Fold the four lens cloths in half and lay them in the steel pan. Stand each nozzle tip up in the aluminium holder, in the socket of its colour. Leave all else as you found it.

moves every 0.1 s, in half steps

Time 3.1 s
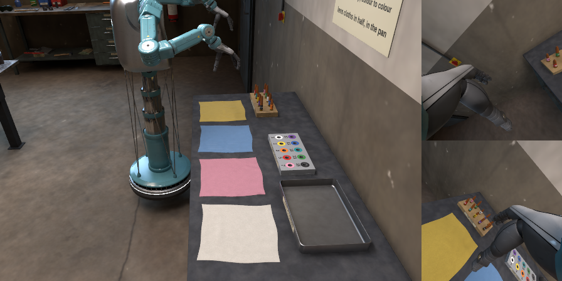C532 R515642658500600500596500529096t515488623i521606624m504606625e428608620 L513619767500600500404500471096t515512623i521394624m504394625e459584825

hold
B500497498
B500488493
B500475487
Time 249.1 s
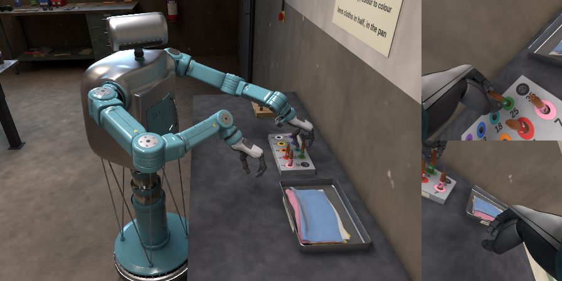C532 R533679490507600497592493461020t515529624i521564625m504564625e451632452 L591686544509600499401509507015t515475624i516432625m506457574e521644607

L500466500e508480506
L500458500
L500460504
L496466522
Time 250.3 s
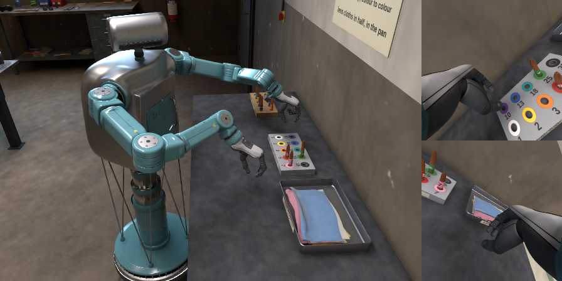C532 R533679490507600498592493461020t515529624i521564625m504564625e451632452 L582674580510600499401510504015t515475624i516432625m506457574e518643645

L469502603501496503500
L470500601
L470498601500496500500
L469500603
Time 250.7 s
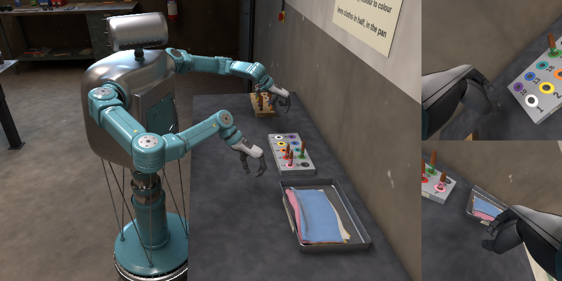C532 R533679490507600498592493461020t515529624i521564625m504564625e451632452 L576674602509600500400509502015t515475624i516432625m506457574e509639665

L469500603499496502500
L468500600
L468500600501496503500
L470498601
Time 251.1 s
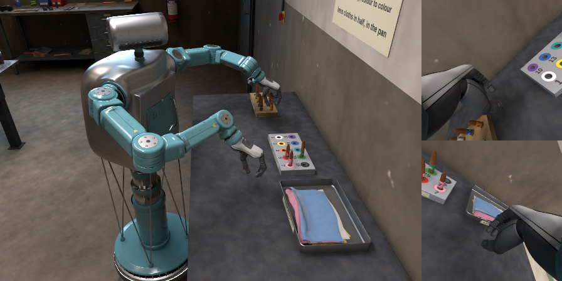C532 R533679490507600498592493461020t515529624i521564625m504564625e451632452 L569674624509600500400509499015t515475624i516432625m506457574e495629681

L470498601500496500500
L471500599
L473502596
L482504585500498500500e451450515
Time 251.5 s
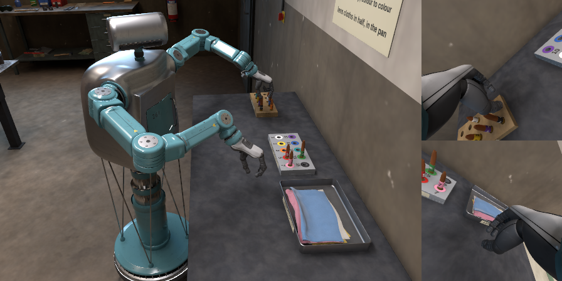C532 R533679490507600497592493461020t515529624i521564625m504564625e451632452 L564674645509600500400509498015t515475624i516432625m506457574e480612690

L493508572
L500520553
L498530537
L500532518
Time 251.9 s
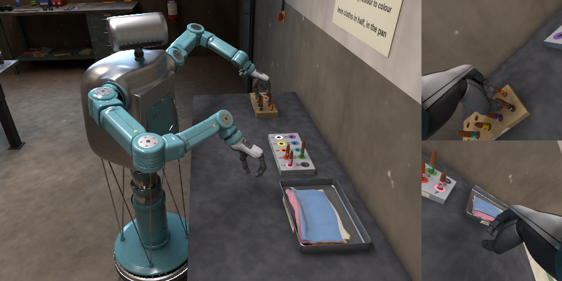C532 R533679490507600497592493461020t515529624i521564625m504564625e451632452 L563678657509600500400509497015t515475624i516432625m506457574e475607692

L500530504
L500532500
L500530500
L500520500
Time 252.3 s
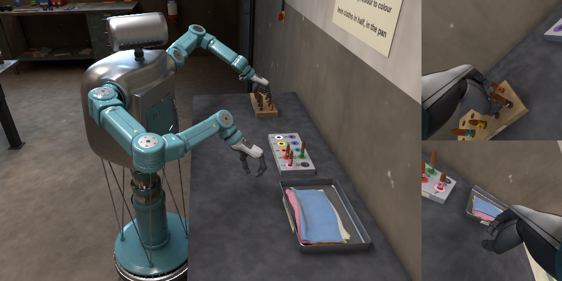C532 R533679490507600497592493461020t515529624i521564625m504564625e451632452 L563685657509600500400509497015t515475624i516432625m506457574e476610691

hold
hold
hold
Lt500495500i500505500
hold
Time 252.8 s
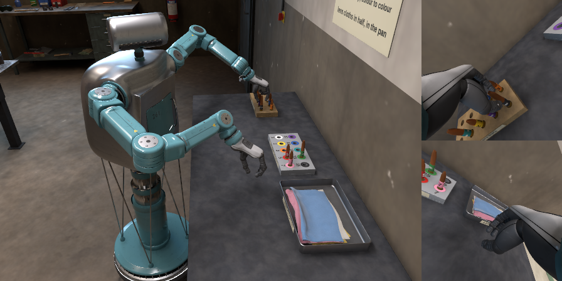C532 R533679490507600497592493461020t515529624i521564625m504564625e451632452 L563686657509600500400509497012t515473624i516434626m506457574e477610691

Li500505500
Lt500496500i500505500
Lt500496500i500505500
Lt500496500i500506500
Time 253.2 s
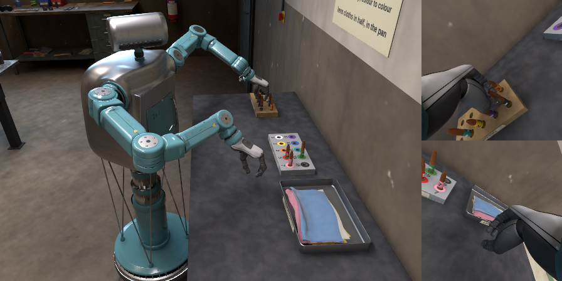C532 R533679490507600497592493461020t515529624i521564625m504564625e451632452 L563686657509600500400509497005t515468624i516440626m506457574e477610691

Lt500496500i501506500
Lt500498499i500503499
Lt500492497i501508496m500500498
Lt501486495i502513494m500500497
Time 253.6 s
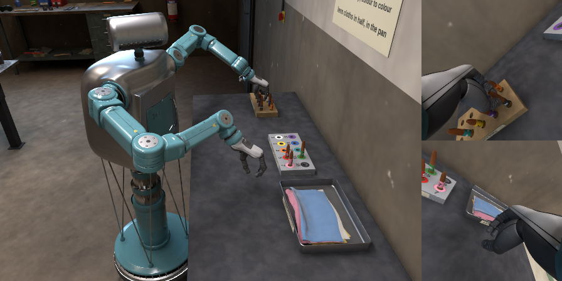C532 R533679490507600497592493461020t515529624i521564625m504564625e451632452 L563686657509600500400509497003t515467624i516443625m506457573e477610691

Lt502484495i503514495m500500497
Lm500500497
L498498499m500500497
Lm500500497
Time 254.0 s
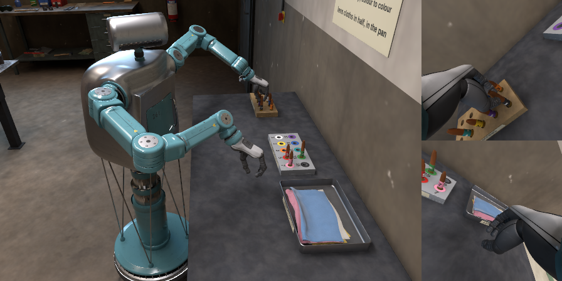C532 R533679490507600497592493461020t515529624i521564625m504564625e451632452 L562686657509600500400509497002t515466624i517442625m506457570e477610691

Li501514494m500500497
hold
Lm500500497
L498500499
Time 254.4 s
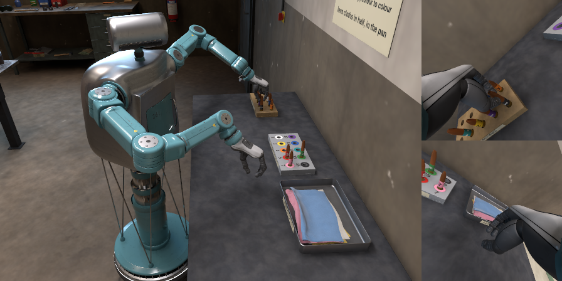C532 R533679490507600497592493461020t515529624i521564625m504564625e451632452 L562685657509600500400509497002t515466624i516443625m506456566e477610691

hold
Lm500499497
hold
hold
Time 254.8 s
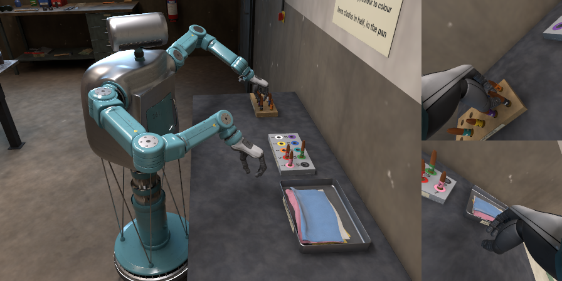C532 R533679490507600497592493461020t515529624i521564625m504564625e451632452 L562686657509600500400509497002t515466624i516443625m506455563e477610691

L500486500
L500472500
L501466498
L501466498
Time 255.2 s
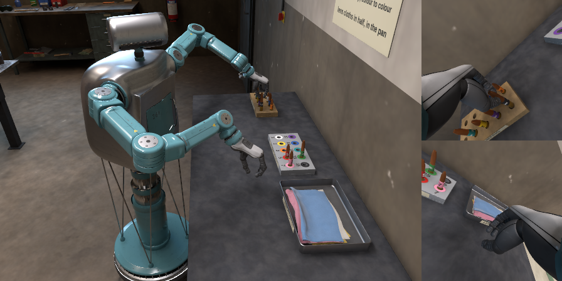C532 R533679490507600497592493461020t515529624i521564625m504564625e451632452 L562680657509600500400509497002t515466624i516443625m506455563e475608692

L500466500
L500470500
L500480500
L500492500
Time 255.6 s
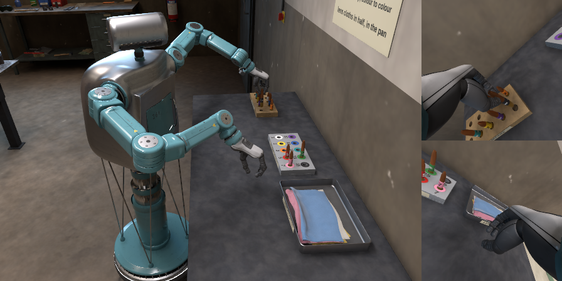C532 R533679490507600497592493461020t515529624i521564625m504564625e451632452 L562675657509600500400509497002t515466624i516443625m506455563e474606692

hold
hold
L501478494
L501458485
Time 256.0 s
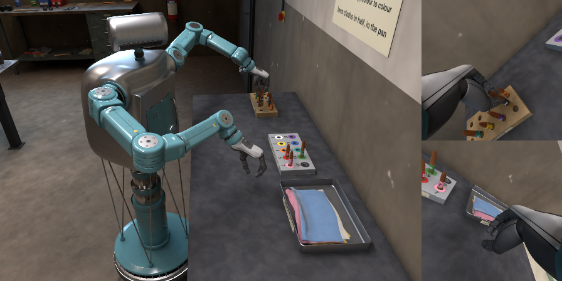C532 R533679490507600497592493461020t515529624i521564625m504564625e451632452 L562672656509600500400509497002t515466624i516443625m506455563e474606692

L503456461
L507464437
L523468422499502502500
L539466417501504503500
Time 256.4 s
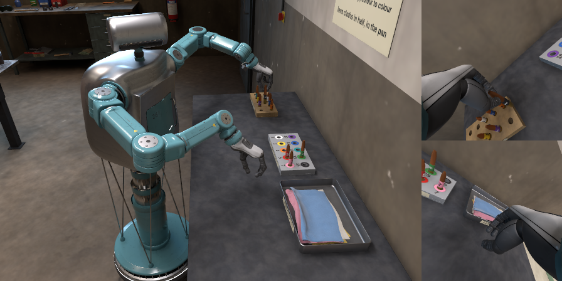C532 R533679490507600497592493461020t515529624i521564625m504564625e451632452 L566664643508600500400508498002t515466624i516443625m506455563e479611690

L546466416500504500500
L548466416500504500500
L544470415500506500500e584568438
L540476410e579550431
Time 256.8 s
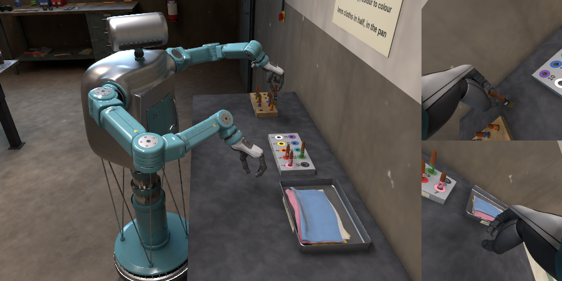C532 R533679490507600497592493461020t515529624i521564625m504564625e451632452 L575657624508600499400508501002t515466624i516443625m506455563e497628680

L533484407501504498500
L524494405
L518500405500504500500
L519498403
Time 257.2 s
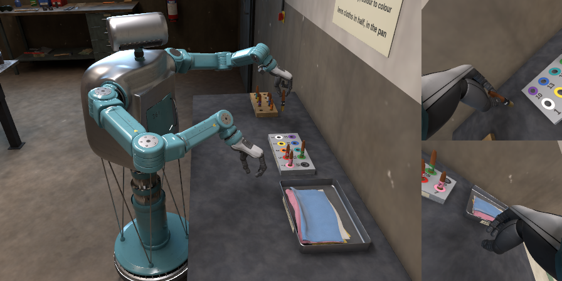C532 R533679490507600497592493461020t515529624i521564625m504564625e451632452 L580656604508600499400508504002t515466624i516443625m506455563e511635664

L519498403500504500500
L519498403
L518498405500502500500
L518498405500504500500
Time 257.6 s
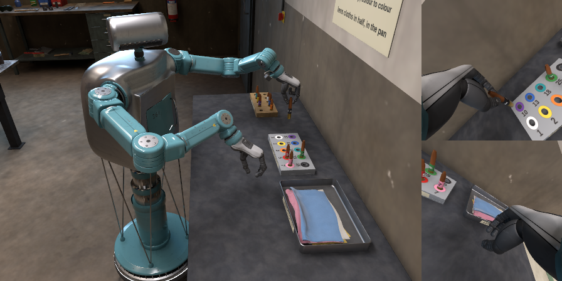C532 R533679490507600497592493461020t515529624i521564625m504564625e451632452 L584656583507600499400507506002t515466624i516443625m506455563e520637645

L519498403
L519500403500504500500e522486415
L519498403
L518498405498502499500i502513496
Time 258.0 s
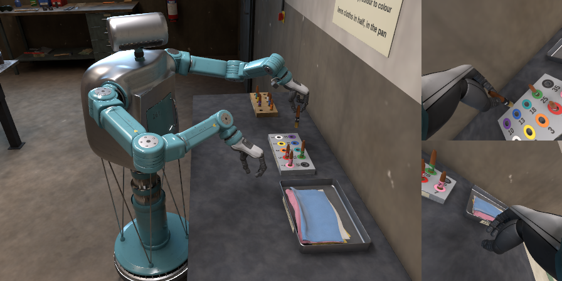C532 R533679490507600497592493461020t515529624i521564625m504564625e451632452 L588656562506600500401506508002t515466624i516443625m506455563e525635626

L518498405498504499500
L520498406
L518502409
L513506416498502499500
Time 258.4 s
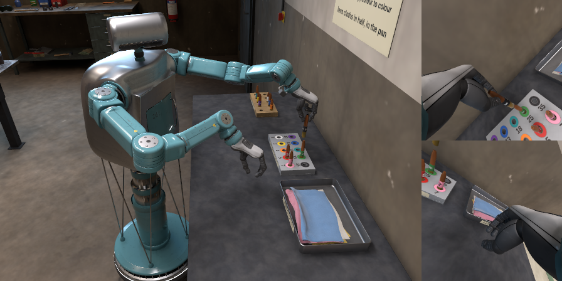C532 R533679490507600497592493461020t515529624i521564625m504564625e451632452 L592656542506600499401506510002t515466624i516442626m506455563e524630606

L509514429
L506520441
L503530461
L501534478
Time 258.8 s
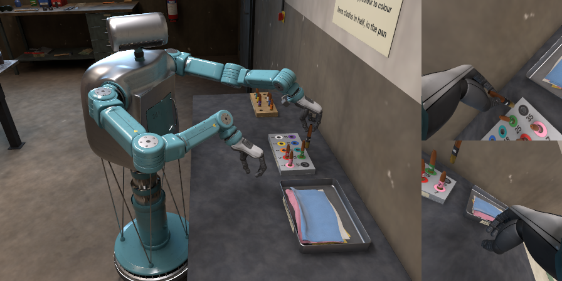C532 R533679489507600497592493461020t515529624i521564625m504564625e451632452 L592661531506600499401506511002t515466624i516442626m506455563e520627592

L501538494
L501538498
L500540500
L500540500
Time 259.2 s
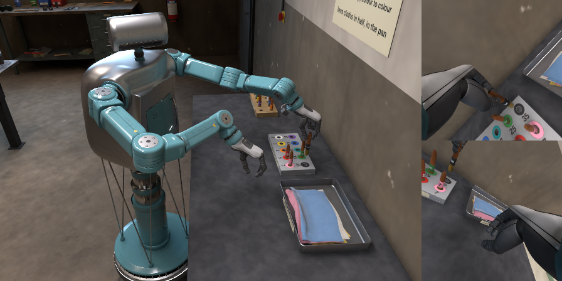C532 R533679490507600497592493461020t515529624i521564625m504564625e451632452 L592669531506600498401506511002t515466624i516442626m506455563e519631591

L500540500
L501540498
L501540498
L500536500
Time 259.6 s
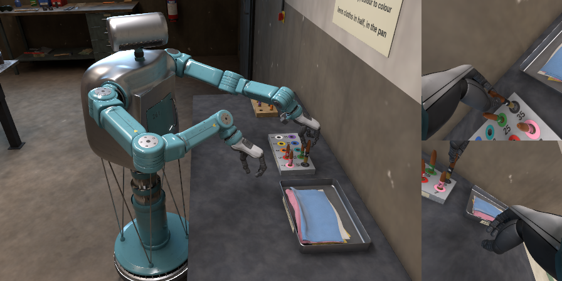C532 R533679490507600497592493461020t515529624i521564625m504564625e451632452 L593678530506600498401506511002t515466624i516442626m506455563e518635590

L500522500
hold
hold
hold
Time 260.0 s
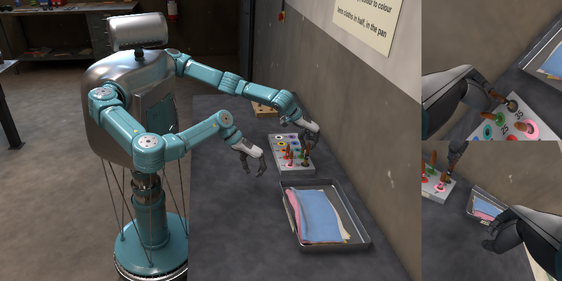C532 R533679490507600497592493461020t515529624i521564625m504564625e451632452 L593680530506600498401506511002t515466624i516442626m506455563e518636590

hold
L500504500
L500508500
L500512500
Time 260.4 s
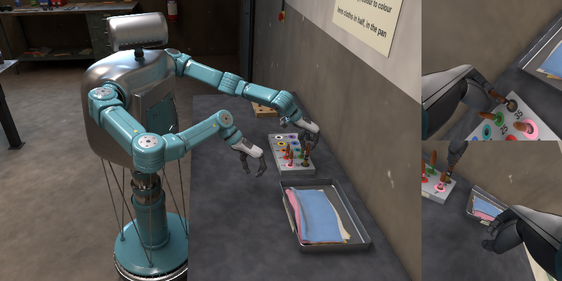C532 R533679490507600497592493461020t515529624i521564625m504564625e451632452 L593681530506600498401506511002t515466624i516442626m506455563e518637590

L502512501
L502514501
L500514500
L498514499
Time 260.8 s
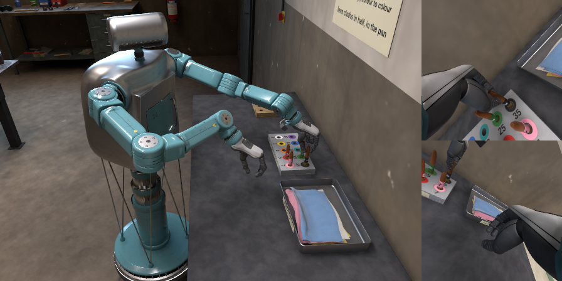C532 R533679490507600497592493461020t515529624i521564625m504564625e451632452 L593684530506600498401506511002t515466624i516442626m506455563e517638589

L500512500
L500508500
hold
hold
hold
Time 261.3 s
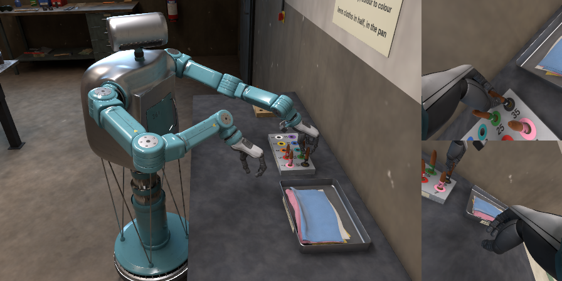C532 R533679490507600497592493461020t515529624i521564625m504564625e451632452 L593685530506600498401506511003t515467624i516442626m506455563e517638589

Lt501493498i501507498
Lt500501500i500501500
Li500499500
Lt500501500i500498500
Lt500502500i500498500
Lt500503500i499497500
Lt500508500i499491499m500500503
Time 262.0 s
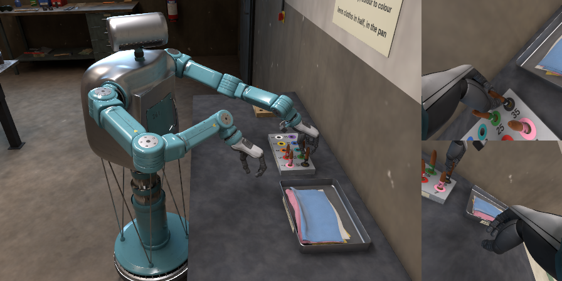C532 R533679490507600497592493461020t515529624i521564625m504564625e451632452 L593686530506600498401506511007t515469624i516439626m506455563e517639589

Li499492499m500501504
L500500500t500504500m500501508
Li500498500
hold
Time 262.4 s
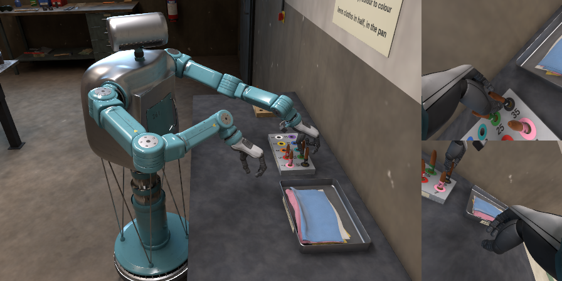C532 R533679490507600497592493461020t515529624i521564625m504564625e451632452 L593686530506600498401506511016t515475624i515431625m507457570e517639589

Lm500500502
Lm500500502
Lm500500502
Lm500500502
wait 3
L500484500
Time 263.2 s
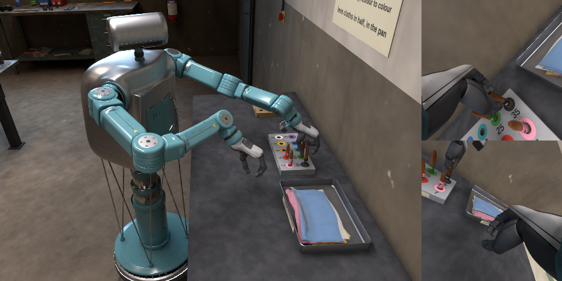C532 R533679490507600497592493461020t515529624i521564625m504564625e451632452 L593686530506600498401506511016t515475624i515431625m507457574e517639589

L500466500e507482508
L500458500
L500460504
L496466522
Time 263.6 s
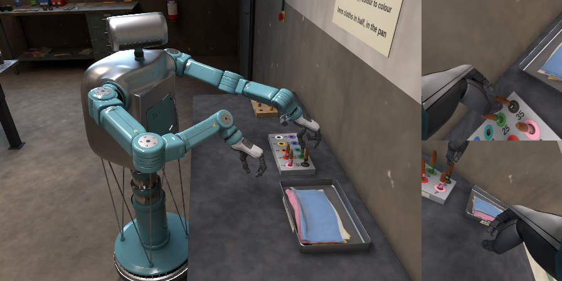C532 R533679490507600497592493461020t515529624i521564625m504564625e451632452 L593678531506600498401507511016t515475624i515431625m507457574e518635591

L495474544
L491486571
L488494587500498500500
L485502599500496500500
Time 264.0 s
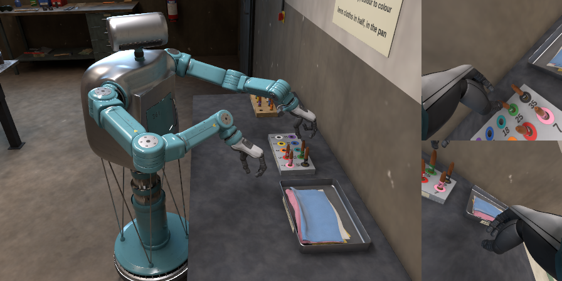C532 R533679490507600497592493461020t515529624i521564625m504564625e451632452 L591674544507600498401507510016t515475624i515431625m507457574e522640608

L485504603502496501500e501520606
L486506606502496501500e495512604
L486506606e487510602
L484506605500496500500e482508600
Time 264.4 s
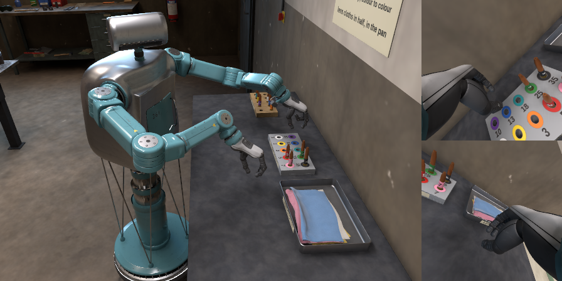C532 R533679490507600498592493461020t515529624i521564625m504564625e451632452 L588675567508600499401508508016t515475624i515431625m507457574e522644630

L484506605
L484506605501496503500
L486504606501496503500
L486504606500496500500
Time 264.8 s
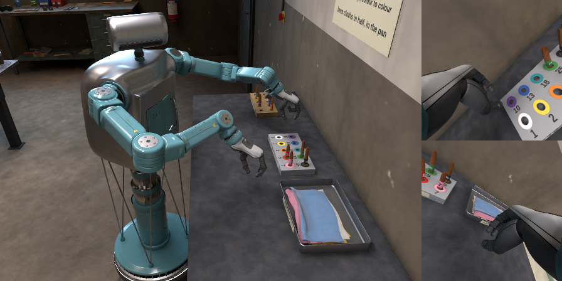C532 R533679490507600497592493461020t515529624i521564625m504564625e451632452 L585676589508600499400508505016t515475624i515431625m507457574e516644651

L484504605500496500500
L484504605500496500500
L485506603500496500500
L485506603500496500500
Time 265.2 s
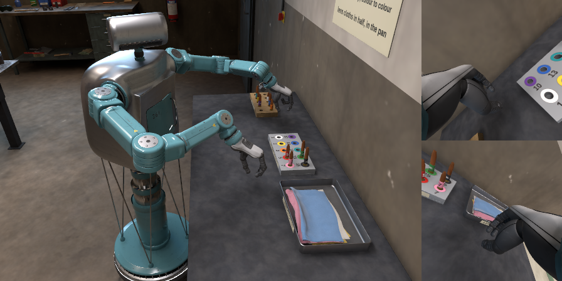C532 R533679490507600497592493461020t515529624i521564625m504564625e451632452 L582677612508600499400508502016t515475624i515431625m507457574e506640669

L486504606500496500500
L486504606502496501500
L484504605502496501500
L485506603500496500500
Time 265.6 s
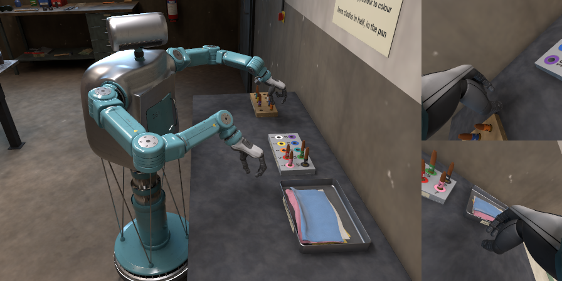C532 R533679490507600497592493461020t515529624i521564625m504564625e451632452 L579678635508600500400508499016t515475624i515431625m507457574e494630682

L487506598500496500500
L491510586
L496514571
L498524552
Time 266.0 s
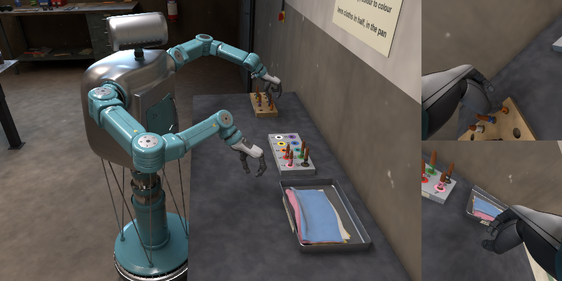C532 R533679490507600497592493461020t515529624i521564625m504564625e451632452 L577680653508600500400508497016t515475624i515431625m507457574e486619688

L499530535
L500534518
L500532504
L500532500
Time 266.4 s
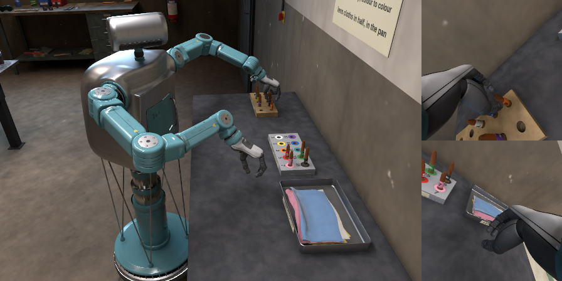C532 R533679490507600497592493461020t515529624i521564625m504564625e451632452 L577687658508600500400508497016t515475624i515431625m507457574e485619688

L500530500
L500518500
hold
hold
L500500500t500498500i500502500
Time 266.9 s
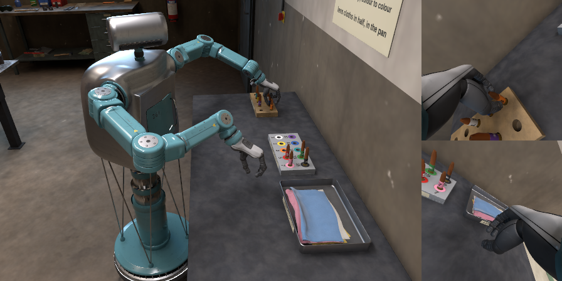C532 R533679490507600497592493461020t515529624i521564625m504564625e451632452 L577691658508600500400508497016t515475624i515431625m507457574e486621688

Lt500496500i500504500
Lt500496500
Lt500496500i500504500
Lt500496500i500504500
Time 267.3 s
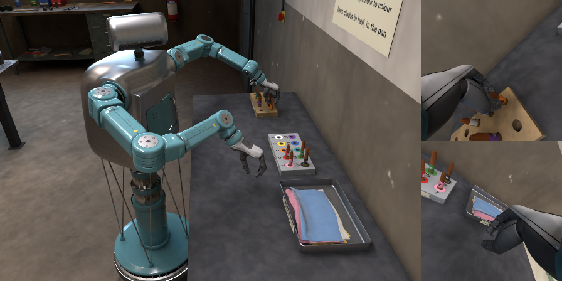C532 R533679490507600497592493461020t515529624i521564625m504564625e451632452 L577691658508600501400508497010t515471624i515435625m507457574e486621688

Li500504500
Lt500497500i501504500
Lt500496500i501505500
hold
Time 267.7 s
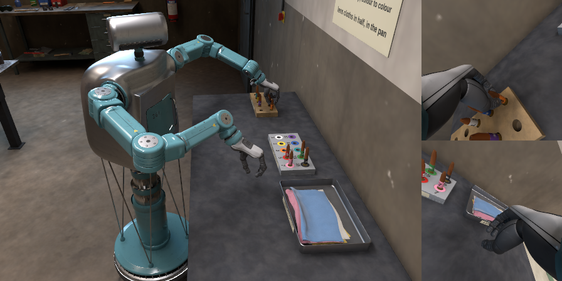C532 R533679490507600497592493461020t515529624i521564625m504564625e451632452 L577691658508600500400508497004t515467624i516440626m507457574e486621688

Lt500501500i500501500
Lt500495498i500505498
Lt501489496i502511496m500500497
Lt501484495i502514495
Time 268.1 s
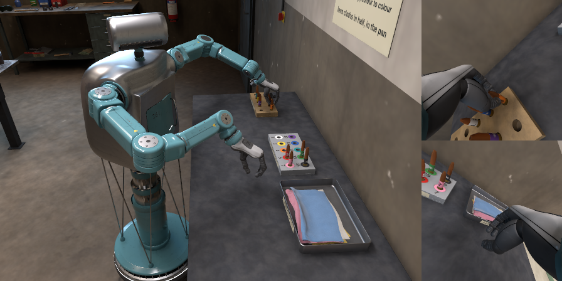C532 R533679490507600497592493461020t515529624i521564625m504564625e451632452 L577691658508600501400508497002t515466624i516442625m507457572e486621688

L498500499m500500497
Lm500500497
Lm500500497
Lm500500497
Lm500500497
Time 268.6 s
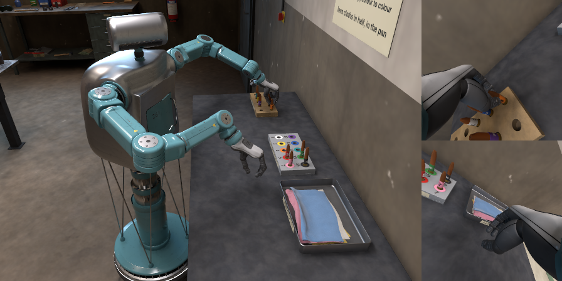C532 R533679490507600497592493461020t515529624i521564625m504564625e451632452 L576691658508600501400508497002t515466624i516442625m507457568e486621688

hold
Lm500500497
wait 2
L498486499m500499498
L498472499
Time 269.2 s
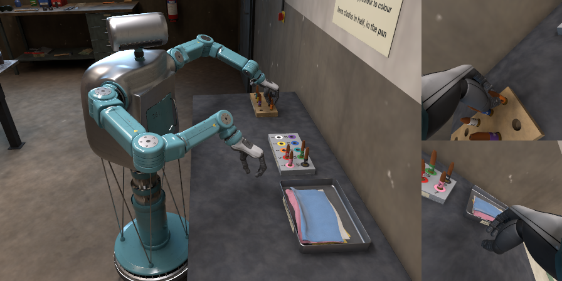C532 R533679490507600497592493461020t515529624i521564625m504564625e451632452 L576690658508600500400508497002t515466624i516442625m507456564e486621688

L500466500
L501466498
L500466500
L500468500
